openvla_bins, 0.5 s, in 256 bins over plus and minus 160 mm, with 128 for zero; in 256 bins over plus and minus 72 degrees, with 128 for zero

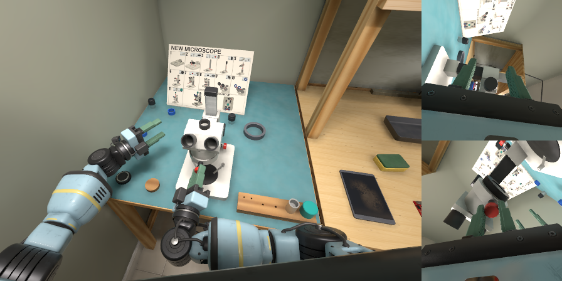R -36 93 586, 18 -73 66, -56 47 68, 25. L -186 -42 706, 70 -54 46, -1 -66 -75, 56. Base. Head -6 47. Camera 647, 0 -68 -73

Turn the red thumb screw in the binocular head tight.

128 128 128 147 54 196 45 128 128 128 128 128 128 130 128 128 128 128 128
